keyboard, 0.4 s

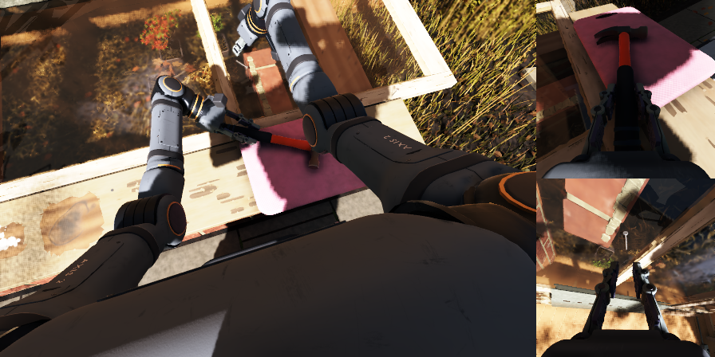R -79 514 664, -38 81 44, -68 7 -73, 24. L -48 574 391, 82 56 -10, -20 12 -97, 32. Camera 1019, 0 92 40, 100 0 0

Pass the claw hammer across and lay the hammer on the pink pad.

L> f2 z15
